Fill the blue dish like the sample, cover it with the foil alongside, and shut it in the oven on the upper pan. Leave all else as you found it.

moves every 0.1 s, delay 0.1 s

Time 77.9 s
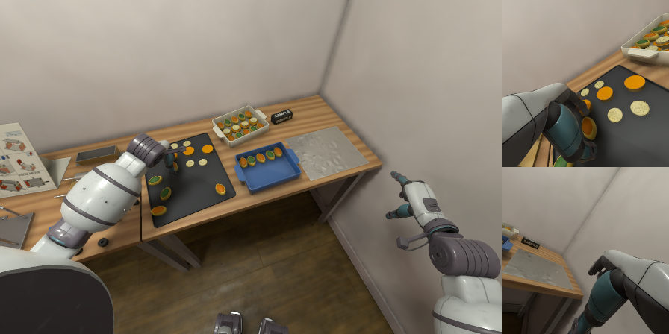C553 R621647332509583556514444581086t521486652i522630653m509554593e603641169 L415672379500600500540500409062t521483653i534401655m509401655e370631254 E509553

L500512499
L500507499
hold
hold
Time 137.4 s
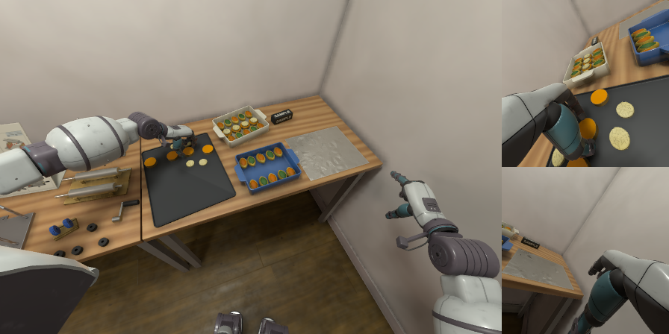C553 R622648332509583556514444581086t521486652i522630653m509554593e603641169 L426677405500600500442500418028t521476653i522410654m509446590e354586294 E509553

L504464498500501500500t501496500m500500496
L510460495499502500500m500500497e493483501
L524467490499505501500e498488505
L540480485499508501500m500499498e505498509
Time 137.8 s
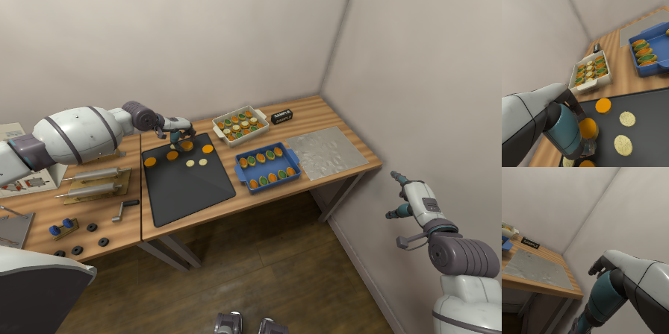C553 R622647332509583556514444581086t521486652i522630653m509554593e603641169 L428664404500600500441500419028t522476653i522410655m509446585e351580293 E509553

L550491482499510501500e510506512
L552497481498510501500e514509515
L552501480498510502500
L552499480499511501500
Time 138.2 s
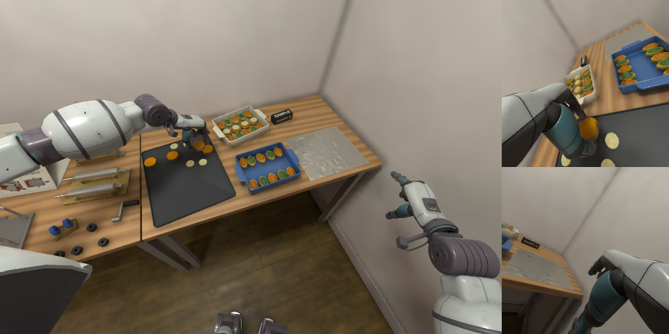C553 R621648332509583555514444582086t521486652i522630653m509554593e603641169 L447659397498600499431498427028t522476653i522410655m509445583e354581297 E509553

L552500480499511501500
L552500480498510501500
L553500480498510501500e524511522
L553500480499511502500
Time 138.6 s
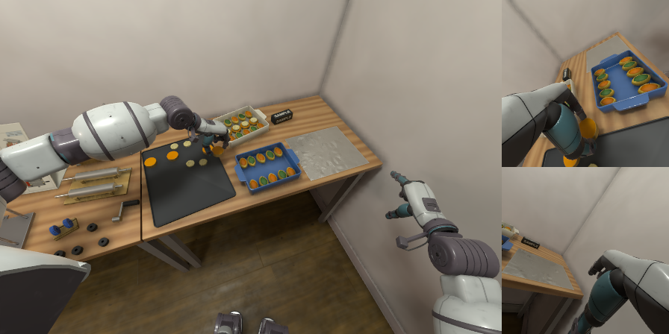C553 R622648332509583556514444581086t521486652i522630653m509554593e603641169 L469659389496600498421495439028t522476653i522410655m509445583e363587305 E509553

L553500480499511502500
L552500480499510501500
L549505481498510501500
L545509482498510501500
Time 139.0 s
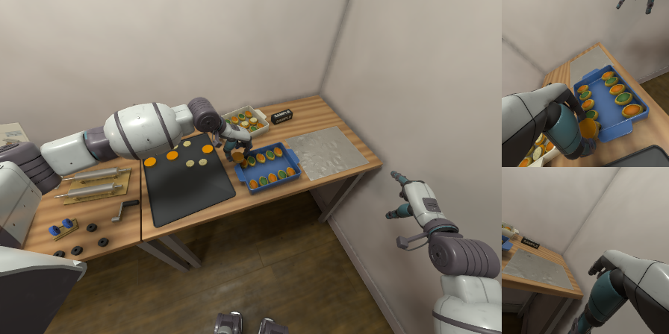C553 R621647332509583556514444581086t521486652i522630653m509554593e603641169 L490659381493600497413492451028t522476653i522410655m509445583e374592313 E509553

L536510487499508501500e525509514
L524509491500505500500e517506510
L512505496e508503504
hold
